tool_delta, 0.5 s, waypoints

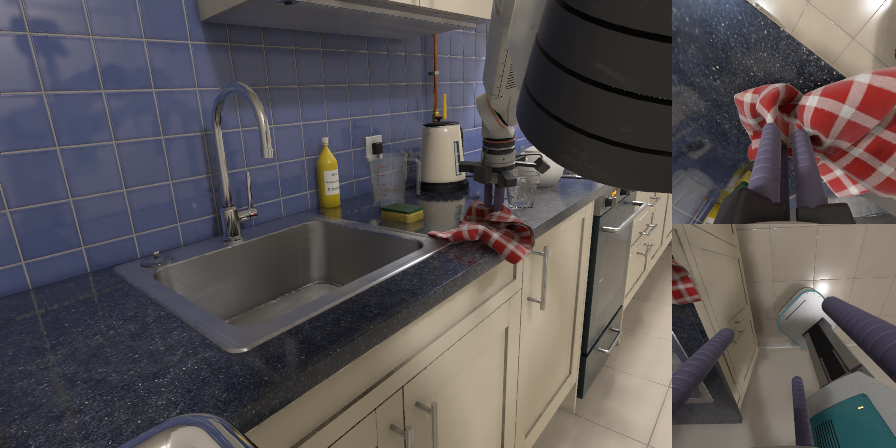R 489 48 530, 0 100 0, 100 0 -1, 116. L 342 258 907, 6 97 23, 0 23 -97, 14. Camera 1197, -2 27 96, 100 8 0

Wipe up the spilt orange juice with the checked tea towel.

R502500500500500500500 L503476512501500500496
